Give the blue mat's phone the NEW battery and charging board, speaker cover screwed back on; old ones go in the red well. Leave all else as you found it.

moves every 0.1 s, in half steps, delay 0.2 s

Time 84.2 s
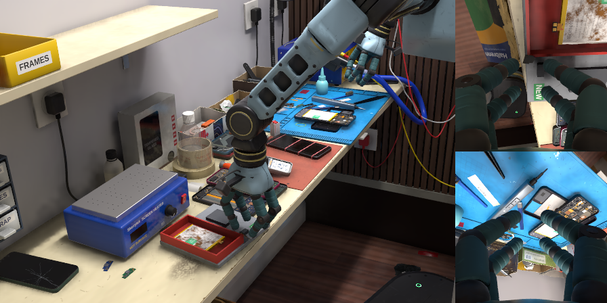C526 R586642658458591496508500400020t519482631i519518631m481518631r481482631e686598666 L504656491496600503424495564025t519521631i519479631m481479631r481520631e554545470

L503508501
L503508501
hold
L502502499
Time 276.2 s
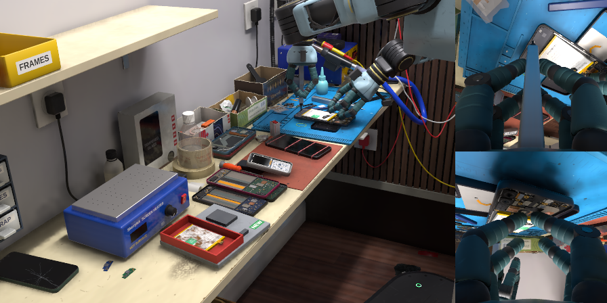C526 R569657634429570505493500400003t517488629i519507627m481517631r481484631e678608659 L547647648499598481600502506007t519513631i519490631m481497629r481507631e537582584

L514510515499350498500
L510510517499350498500e491532473
L507512519499350498500e491536470
L502512522499350498500e493536469
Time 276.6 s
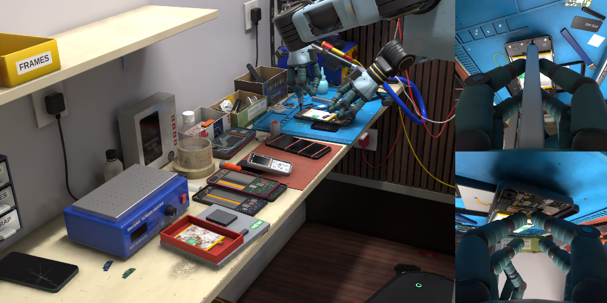C526 R569657634429570505493500400003t517488629i519507627m481517631r481484631e678608659 L550647649513598487562502579007t519513631i519490631m481497629r481507631e536585582

L497512523499350498500e493534469
L492512521499350498500e495534468
L487512517501352497500
L482510516501350497500
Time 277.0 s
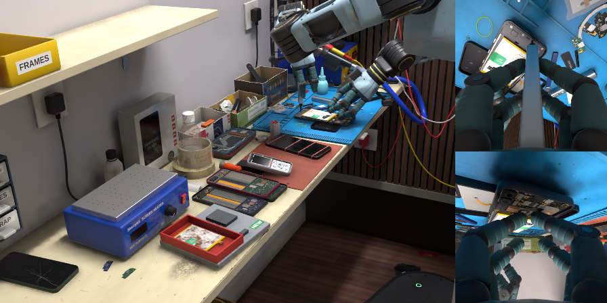C526 R569657634429570505493500400003t517488629i519507627m481517631r481484631e678608659 L552647653519598501482502598007t519512631i519489631m481497629r481507631e535590577

L479510512501350497500t499485493i501524487
L476510507501350497500i501524487
L476510503502350499500i501524487
L474510499502350499500i501524487
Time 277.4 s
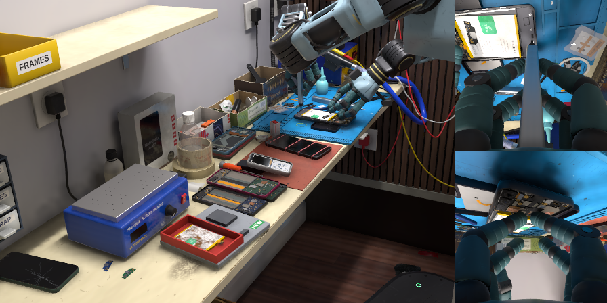C526 R569657634429570505493500400003t517488629i519507627m481517631r481484631e678608659 L550647657512598515415502552007t519512631i519489631m481497629r481507631e534594573

L475510497500354500500i501525487
L480510494500374500500i501525487
L484510493501400502500
L491504494501436502500
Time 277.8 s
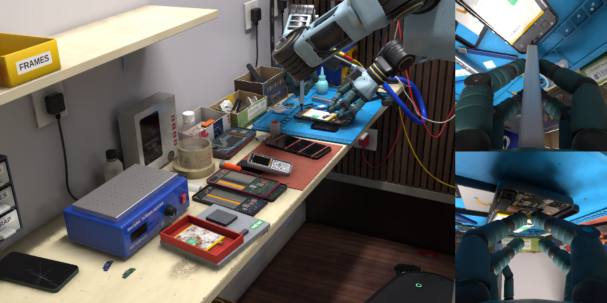C526 R569657634429570505493500400003t517488629i519507627m481517631r481484631e678608659 L546647657497598519404503471007t518512631i519489631m481497629r481507631e536598571

L495498496501472502500e510510501
L498496501500512500500
L503494505500548500500
L511494507500588500500
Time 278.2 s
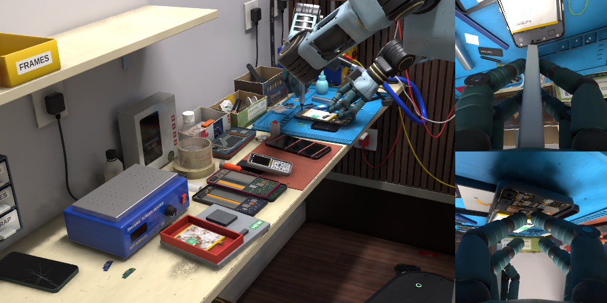C526 R569657634429570505493500400003t517488629i519507627m481517631r481483631e678608659 L544646657489598516426503433007t518512631i519489631m481497629r481507631e539600572

L518496506501620502500
L521498504500642500500
L521500496502650499500
L519498493502652499500
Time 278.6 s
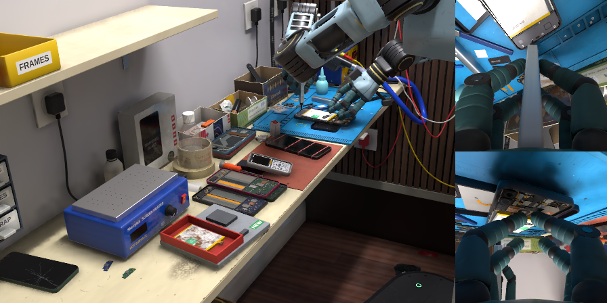C526 R569657634429570505493500400003t517488629i519507627m481517631r481484631e678608660 L546646658496598519405502468007t518512631i519489631m481497629r481507631e536598571

L519498489502654499500
L517498485500654500500
L515498482500654500500
L511498479500654500500
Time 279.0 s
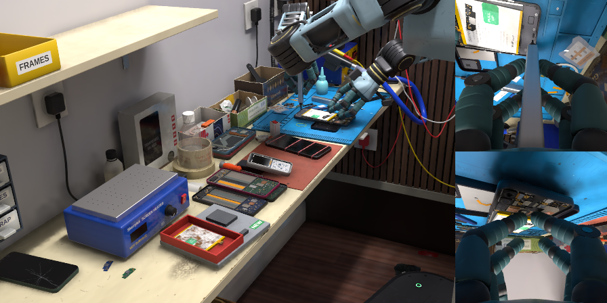C526 R569657634429570505493500400003t517488629i519507627m481517631r481484631e678608660 L550646657512598516414502551007t518512631i519489631m481497629r481507631e533594572

L504500479499654498500e516474535
L498500478499654498500
L495500477500652500500
L491500477500652500500
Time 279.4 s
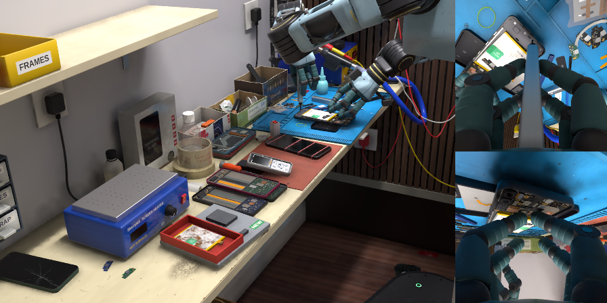C526 R569657634429570505493500400003t517488629i519507627m481517631r481484631e678608659 L552645653519598501485502599007t518512631i519489631m481497629r481507631e534589577

L488500479500652500500
L482498483500654500500
L480500486500654500500
L476500491500654500500
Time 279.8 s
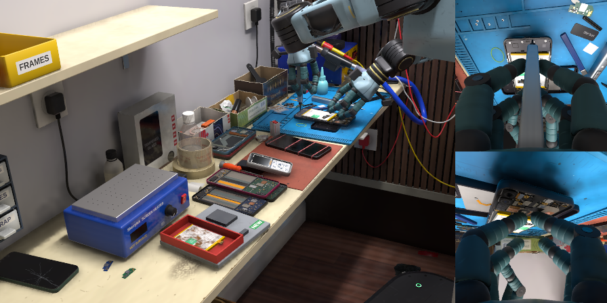C526 R569657634429570505493500400003t517488629i519507627m481517631r481483631e678608660 L550646649513598485566503575007t518512631i519489631m481497629r481507631e536584582

L476500496500652500500
L478500502500652500500
L478498506500652500500
L481498514498654501500e484486489
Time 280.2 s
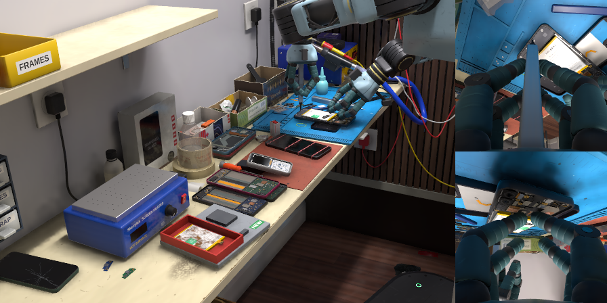C526 R569657634429570505493500400003t517488629i519507627m481517631r481484631e678608660 L546646647497598481600503496007t518512631i519489631m481497629r481507631e536581584

L484498517498654501500
L488500519498652501500
L493500519500644500500
L495504515499604498500
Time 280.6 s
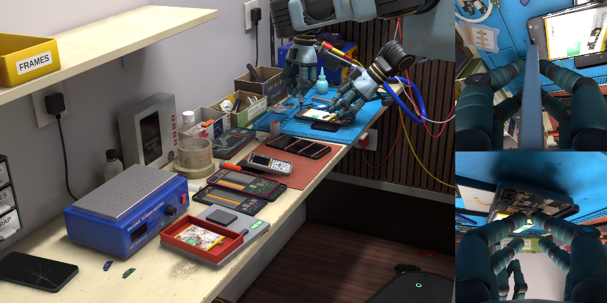C526 R569657634429570505493500400003t517488629i519507627m481517631r481484631e678608659 L542645650483598490560503420007t518512631i519489631m481497629r481507631e533578582

L498508508
L498512504
L500514500500506500500t501485494i500526486
hold
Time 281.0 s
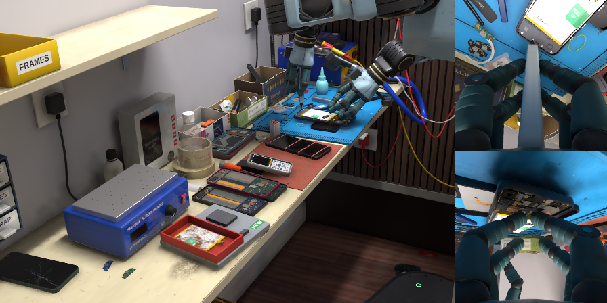C526 R569657634429570505493500400003t517488629i519507627m481517631r481484631e678608659 L542646653480598502499502400007t518512631i519489631m481497629r481507631e530576580

hold
hold
L500510496500474500500
L499510491500448500500
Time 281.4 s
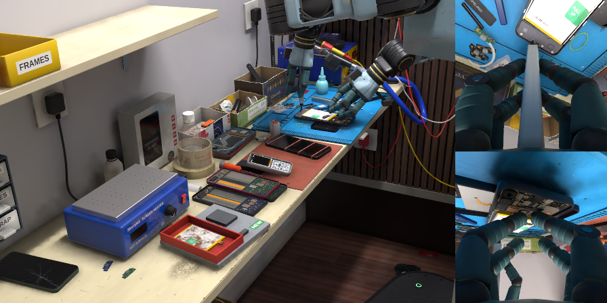C526 R569657634429570505493500400003t517488629i519507627m481517631r481484631e678608659 L542646653481598503496502400007t519512631i519489631m481497629r481507631e530576580

L502510485500410500500
L506510482498380501500
L509510480498360501500
L515510482498352501500
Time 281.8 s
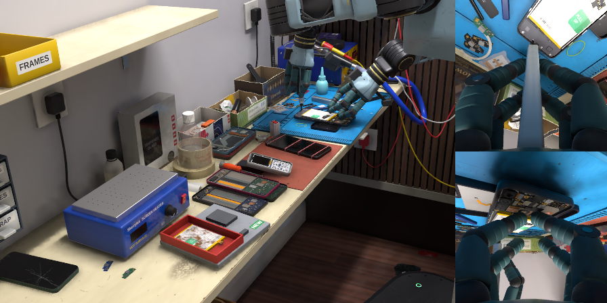C526 R569657634429570505493500400003t517488629i519507627m481517631r481484631e678608659 L541646652481598499519503402007t519513631i519490631m481497629r481507631e531577581

L517510485498350501500e527526509
L521510488498350501500
L522510494498350501500
L524510497498350501500
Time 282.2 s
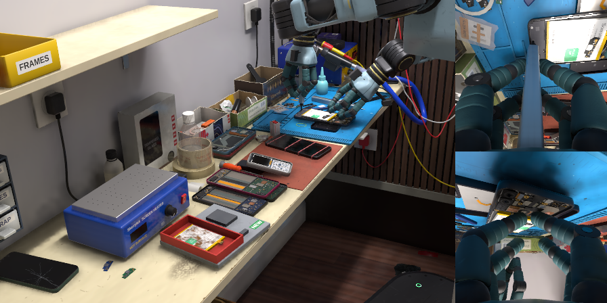C526 R569657634429570505493500400003t517488629i519507627m481517631r481484631e678608659 L543647649488598485584502446007t518513631i519490631m481497629r481507631e535579584

L523510503498350501500
L521510508498350501500
L517510513497350499500
L517510516499350498500
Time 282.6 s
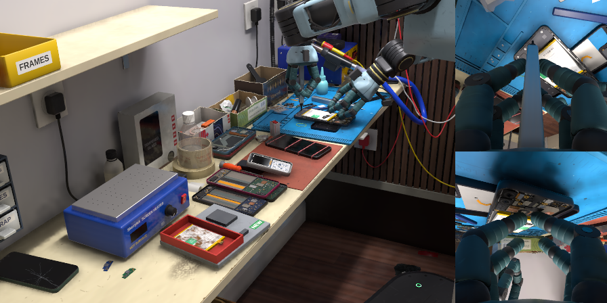C526 R569657634429570505493500400003t517488629i519507627m481517631r481484631e678608659 L548647648503598481596502527007t518513631i519490631m481497629r481507631e537582584

L510510517499350498500e491534473
L505510520499350498500
L501510521499350498500
L496510521499350498500
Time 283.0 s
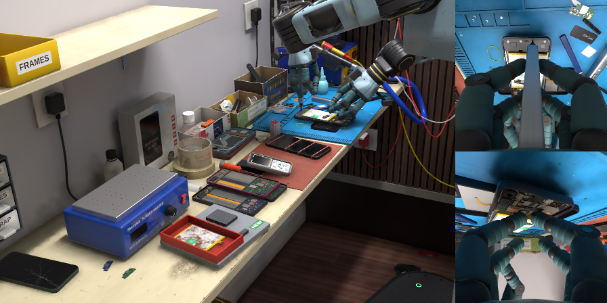C526 R569657634429570505493500400003t517488629i519507627m481517631r481484631e678608659 L551646650516598490544502590007t519512631i519490631m481497629r481507631e536586581

L491510520499350498500
L487510517499350498500
L483510515501350497500e501534471
L481510511501350497500e506536475
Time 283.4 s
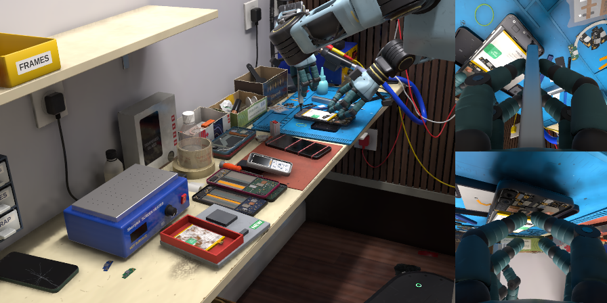C526 R569657634429570505493500400003t517488629i519507627m481517631r481484631e678608659 L552646654518598506462502592007t519513631i519490631m481498628r481506630e534591576

L476508507501350497500e512534481
L476510503501350497500
L477510500500350500500
L476510496500354500500
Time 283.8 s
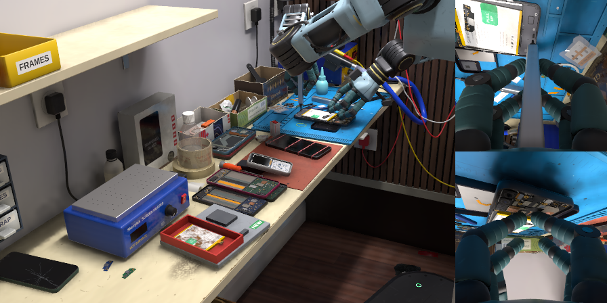C526 R569657634429570505493500400004t517488629i519508627m481517631r481483631e678608659 L549646657508598518406502533007t519513631i519490631m481498628r481507631e534595572

L480510494500374500500
L486510492502400499500
L490504495500436500500
L495498496501470502500
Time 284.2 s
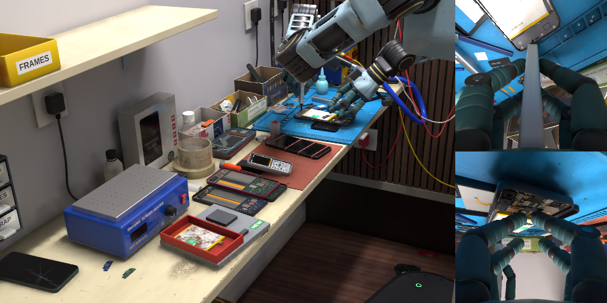C526 R569657634429570505493500400004t517488629i519508627m481517631r481483631e678608659 L545646657493598518411502454007t519513631i519490631m481498628r481507631e538599572

L501494502501512502500
L507492503501548502500
L513492506500588500500
L516496504500620500500
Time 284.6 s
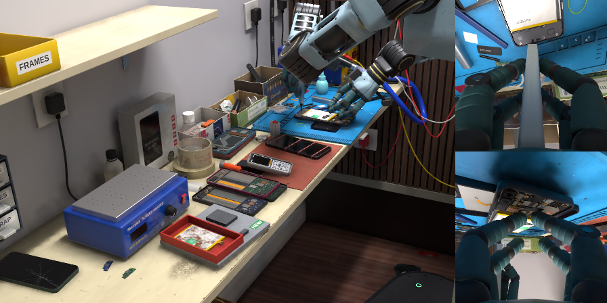C526 R569657634429570505493500400004t517488629i519508627m481517631r481483631e678608659 L544646657489598516425502434007t519513631i519490631m481498628r481507631e539600572

L519498505499642498500
L521500499499650498500
L520500495501652497500
L522498489502654499500
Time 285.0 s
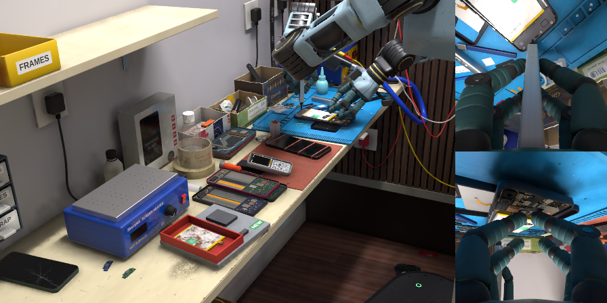C526 R569657634429570505493500400004t517488629i519508627m481517631r481483631e678608659 L547645658499598519401502488007t519513631i519490631m481498628r481507631e535597571

L518498484502654499500e498478520
L515498479502654499500
L510498478500652500500
L504498476500652500500
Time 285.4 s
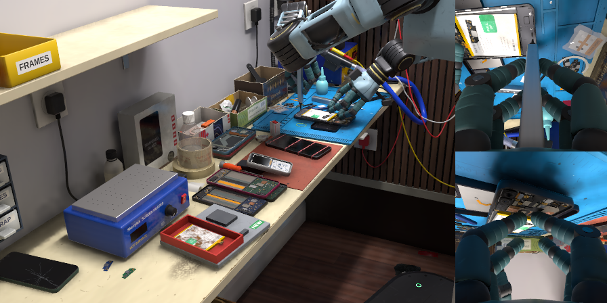C526 R569657634429570505493500400004t517488629i519508627m481517631r481483631e678608659 L551645656515598513428502569007t519513631i519490631m481498628r481507631e533592573

L500498477500654500500
L495500477500654500500
L491500477499654498500
L486500481500654500500
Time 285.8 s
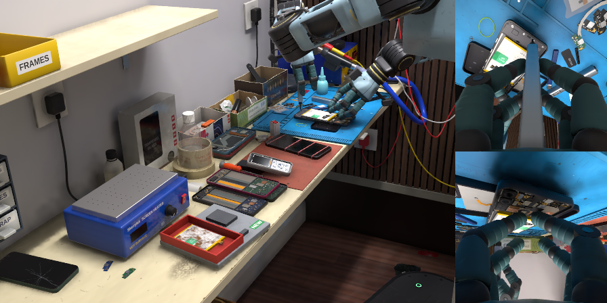C526 R569657634429570505493500400004t517488629i519508627m481517631r481483631e678608659 L552645652519598497507502600007t519513631i519490631m481498628r481507631e534588578

L481498484500654500500
L478500487500652500500
L477500493500652500500e503482512
L476500498500652500500e499486505
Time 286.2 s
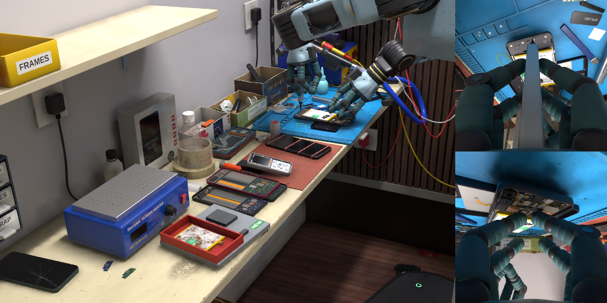C526 R569657634429570505493500400004t517488629i519508627m481517631r481483631e678608659 L549645648510598483581502558007t519513631i519490631m481498628r481507631e536583583

L476500503500654500500e493488500
L476500507500654500500
L479500512500654500500
L484500517498652501500
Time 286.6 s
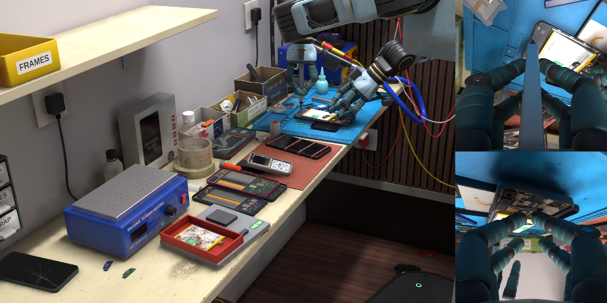C526 R569657634429570505493500400004t517488629i519508627m481517631r481483631e678608659 L545645648493598482597502475007t519513631i519490631m481498628r481507631e536580584

L488500519500652500500
L493502519500644500500
L496504512500604500500
L500508507498558501500
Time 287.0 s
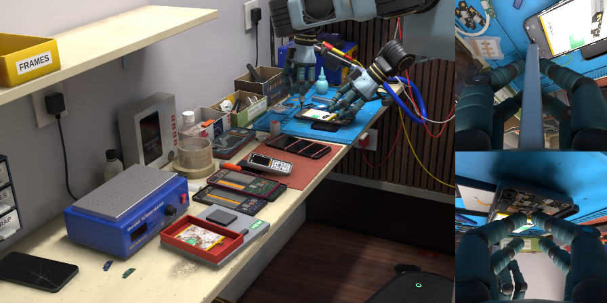C526 R569657634429570505493500400004t517488629i519508627m481517631r481483631e678608659 L542645651481598494542502409007t519513631i519490631m481498628r481507631e533577582

L499512503
L501514502
hold
hold
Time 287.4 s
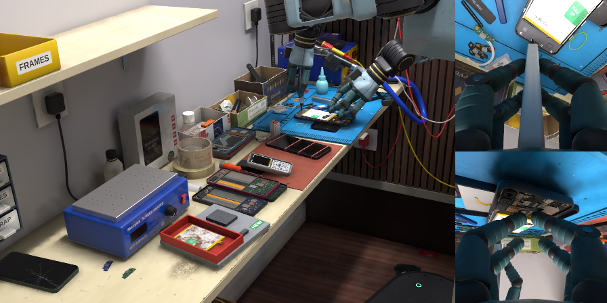C526 R569657634429570505493500400004t517488629i519508627m481517631r481483631e678608659 L542646653480598502497502400007t519513631i519490631m481498628r481507631e530576580

hold
L497502499
L497494499
hold
L497496502
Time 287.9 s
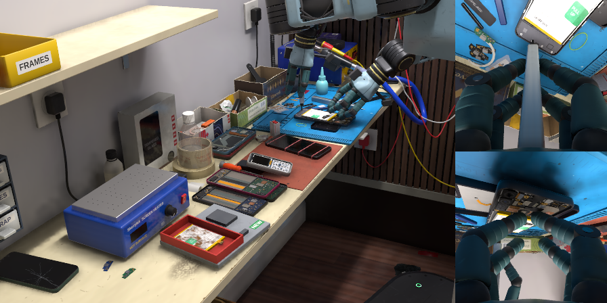C526 R569657634429570505493500400004t517488629i519508627m481517631r481483631e678608659 L542646653480598502496502400007t519513631i519490631m481498628r481507631e531576581

L498500501
L500502500
L501508497
L501510497
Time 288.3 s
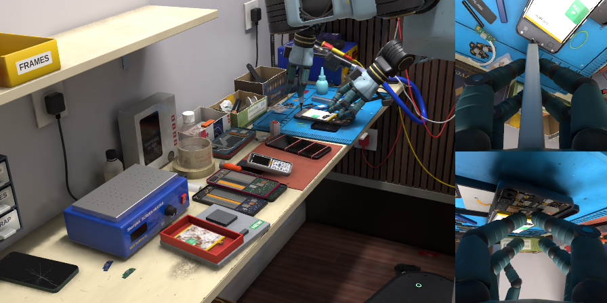C526 R569657634429570505493500400004t517488629i519508627m481517631r481483631e678608659 L541646654480598502497501400007t519513631i519490631m481498628r481507631e530575581

L499510498
hold
hold
hold
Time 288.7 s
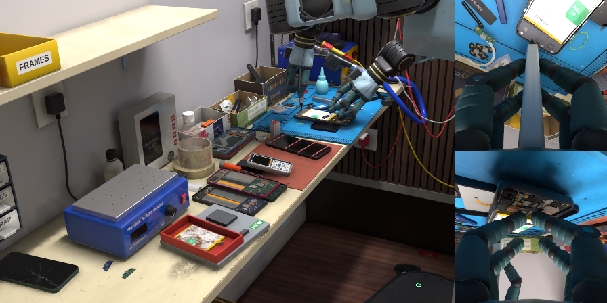C526 R569657634429570505493500400004t517488629i519508627m481517631r481483631e678608659 L542646653480598502497502400007t519513631i519490631m481498628r481507631e531576581

L501508497t499488495i501520490m500512494r500483491
Lt499491496i501516492m500508496r500487493
Lt500493497i501513494m500505498r500490495
L499508498t500495498i501511495m500503499r500492496
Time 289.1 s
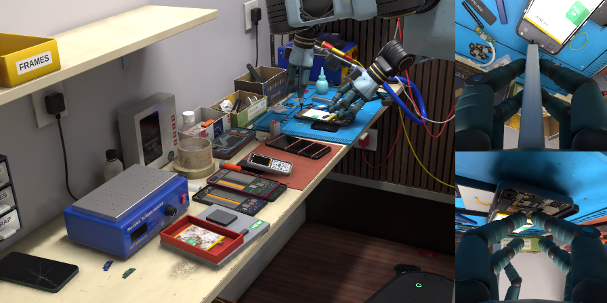C526 R569657634429570505493500400004t517488629i519508627m481517631r481483631e678608659 L542646653480598502497502400007t518513631i519490631m481497628r481508631e531576581

L499508498500500500500t500496499i501509496m500502500r500494498
L502508499501500497500t500496499i501508497m500501500r500495498
L503508498499500494500t500497499i501507497r500496498
L504508500499500491500i501507497m500501499
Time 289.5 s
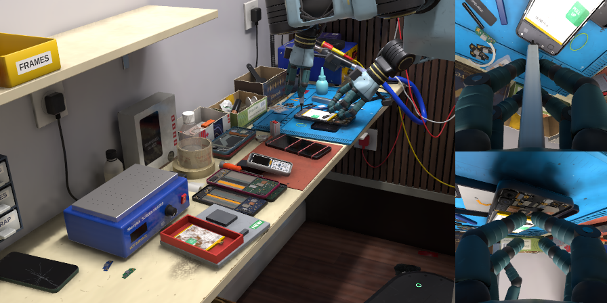C526 R569657634429570505493500400004t517488629i519508627m481517631r481483631e678608659 L542646653480598503497502400008t518514631i519489631m481496630r481508631e531576581

L504508500499500491500r500496498
L502508499i501506498m500501500r500497499
L502508499500500496500
hold
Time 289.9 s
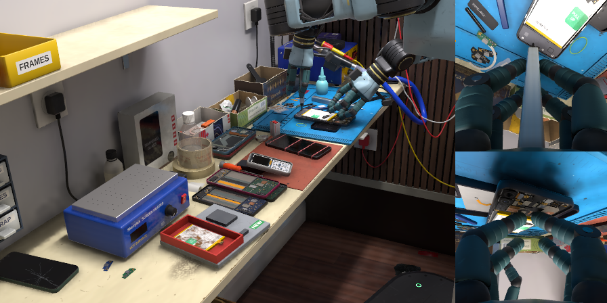C526 R569657634429570505493500400004t517488629i519508627m481517631r481483631e678608659 L542647654485599503497502400009t518514631i519489631m481494630r481507631e530576580

Lt501497499
Li500505498
hold
Lr500498499
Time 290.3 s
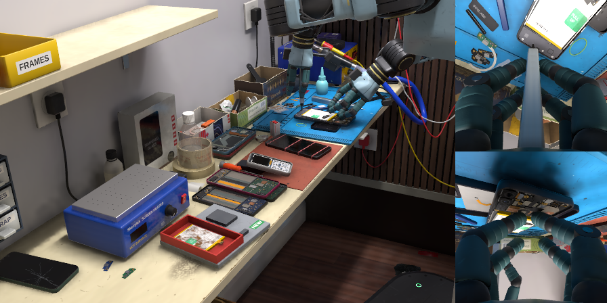C526 R569657634429570505493500400004t517488629i519508627m481517631r481483631e678608659 L543647654486599503497502400009t518514631i519489631m481494631r481507631e530576580

hold
Lm500501499
Lt500493498i500510496m500507497r500492497
Lt500488495i500518491m500514492r500485492
Lt500483493i500525487m500521488r500478488
Lr500479488
Lr500479488
hold
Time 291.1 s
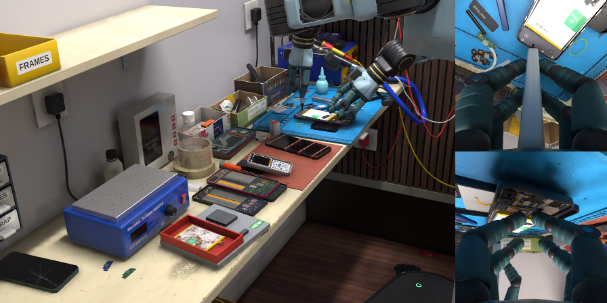C526 R569657634429570505493500400004t517488629i519508627m481517631r481483631e678608659 L543647654486599503497502400007t519513631i519490631m481495630r481506630e530576580

hold
Rt501500501i500501502m500491498r500508498
Rt501505499i500494499m500483495r500516495
R500518500t501510496i500486494m500477490r500523490
Rm500483492
Rt501509496i500486494m500485492r500516492
R501516502m500484492
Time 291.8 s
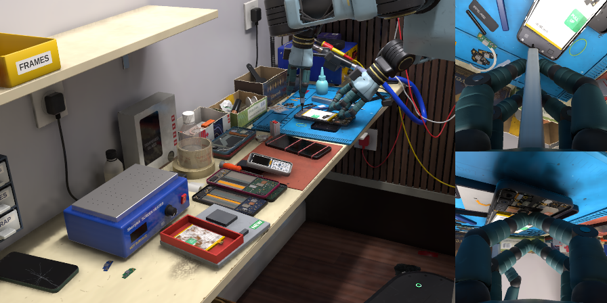C526 R569657634429570505493500400000t517492628i519503626m481505628r481494628e678608659 L543647654486599503497502400007t519513631i519490631m481495630r481506630e530576580

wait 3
R501518502
hold
hold
L501498497
L501490497
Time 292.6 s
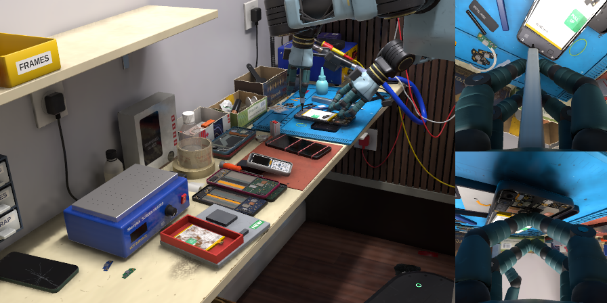C526 R569657634429570505493500400000t517492628i519503626m481505628r481494628e678608659 L543647654486599503497502400007t519513631i519490631m481495630r481506630e530576580

L499488498
hold
L499498498499500503500
L500506500
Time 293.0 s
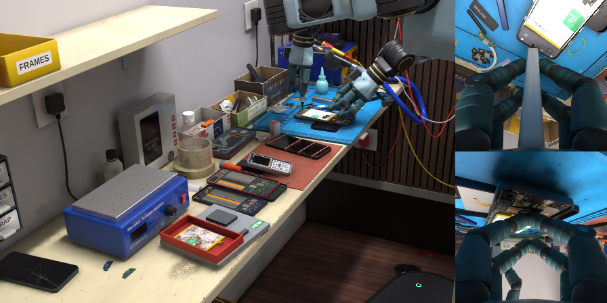C526 R569657634429570505493500400000t517492628i519503626m481505628r481494628e678608659 L543646653486599502497502400007t519513631i519490631m481495630r481506630e530576580

L500512500
L500516500
L499514498
hold
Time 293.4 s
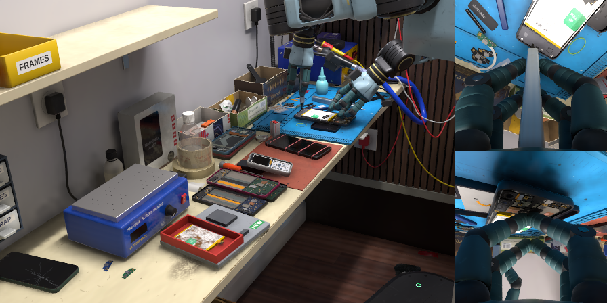C526 R569657634429570505493500400000t517492628i519503626m481505628r481494628e678608659 L543646653485599502497502400007t519513631i519490631m481495630r481506630e530576580

hold
L500508496500478500500
L499508491500450500500
L500508488500412500500e513518506
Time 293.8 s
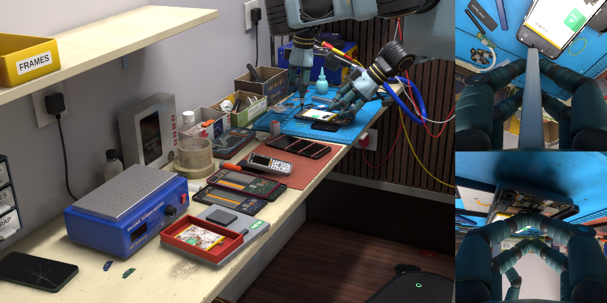C526 R569657634429570505493500400000t517492628i519503626m481505628r481494628e678608659 L543647653485599502497502400007t519513631i519490631m481495630r481506630e530576580

L502508485500382500500
L506508482500362500500
L510510482500354500500
L515510486498352501500
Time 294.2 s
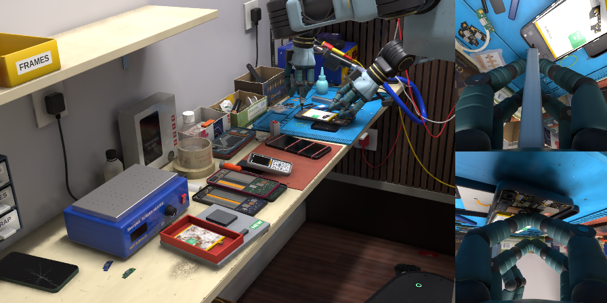C526 R569657634429570505493500400000t517492628i519503626m481505628r481494628e678608659 L543647651486599495545502411007t519513631i519490631m481495630r481506630e532578581

L517510490498352501500
L519510493498352501500
L520510495500350500500
L521510499500350500500e509528495
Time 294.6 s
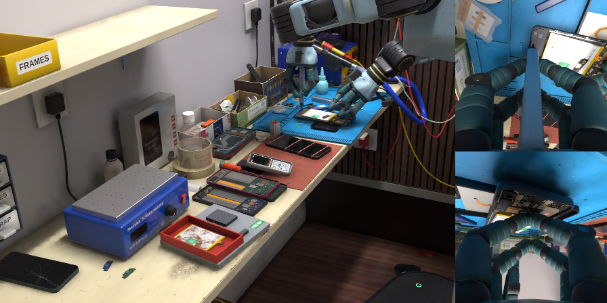C526 R569657634429570505493500400000t517492628i519503626m481505628r481494628e678608659 L545647649494599487597502474007t519513631i519490631m481495630r481506630e534581582

L516510504499350498500
L515510510499352498500
L512510512499352498500
L511510514499352498500
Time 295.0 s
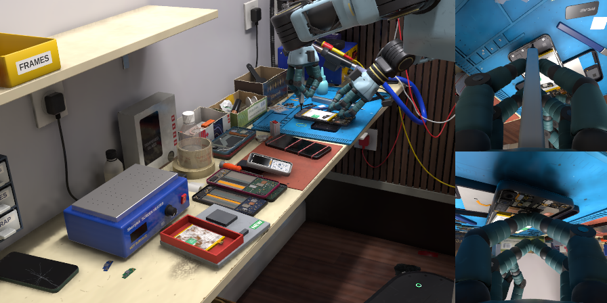C526 R569657634429570505493500400000t517492628i519503626m481505628r481494628e678608659 L549647649506599488583502555007t519513631i519490631m481495630r481506630e535584581

L508510516499352498500
L503510520499350498500
L496510521498350497500e502530480
L494510520499350498500e504532479
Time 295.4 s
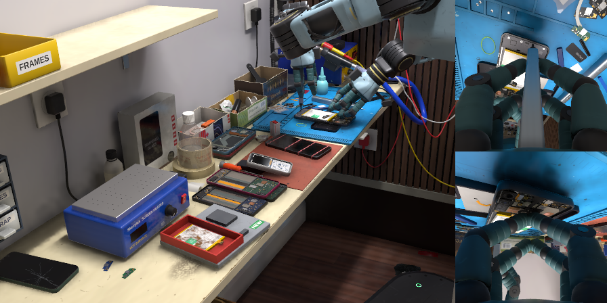C526 R569657634429570505493500400000t517492628i519502626m481505628r481494628e678608659 L552647651513599497514501599007t519513631i519490631m481495630r481506630e535587579

L490510518501352497500e505532481
L486510516501352497500e505530481
L483510510501352497500
L481510507501350497500
